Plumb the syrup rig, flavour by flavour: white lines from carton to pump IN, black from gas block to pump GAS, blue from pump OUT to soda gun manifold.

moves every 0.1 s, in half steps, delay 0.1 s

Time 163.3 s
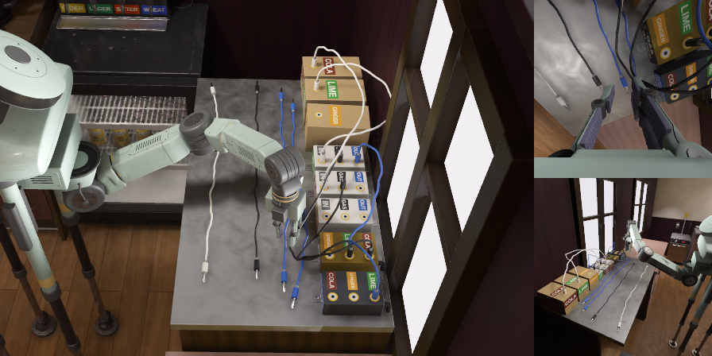C549 R518824486506600496592493462027e462800551

R475530471470482505500
R477532475470480505500
R477536481469480504500
R480538492472480501500
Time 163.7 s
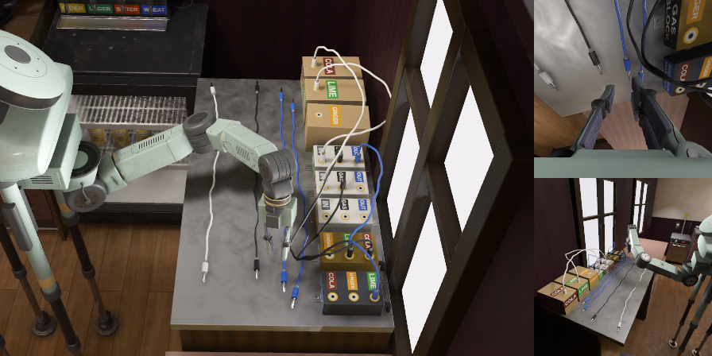C549 R513831480504597475597490478027e463809561

R484536502472480498500
R489532509473482497500
R492526514477486498500
R495518514484490499500
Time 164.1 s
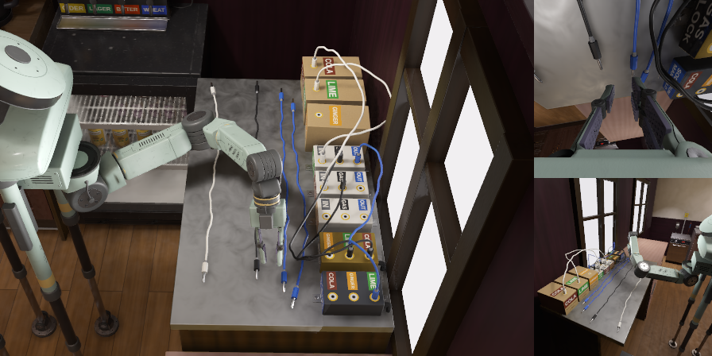C549 R510838481511590457599486495027e460820575

R498510511490492499500
R500504506496496499500
hold
hold
